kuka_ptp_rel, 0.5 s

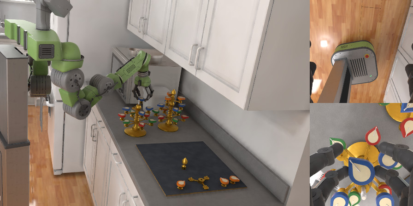R joints -15 22 87 9 51 -129 119, 619 -33 209, 22 13 -97, 55 -83 1, 45, tips 18 -31 146, 18 31 147, -18 24 146, -18 -24 146. L joints 76 -40 91 60 122 145 -146, 164 533 35, 0 0 -100, 98 -21 0, 126, tips 18 74 147, 18 -74 147, -18 -74 147, -18 74 147. Torso joints 748. Base. Camera -496 -1610 893, 57 74 -35, 81 -57 13

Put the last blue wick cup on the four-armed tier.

R: PTP_REL {A1 -3.73, A2 -2.69, A3 -0.37, A4 1.12, A5 -1.73, A6 2.86, A7 -0.92}
R: GRIP(45.5)
L: PTP_REL {A1 -0.08, A2 -0.01, A3 -0.01, A4 0.02, A5 -0.02, A6 0.00, A7 0.07}
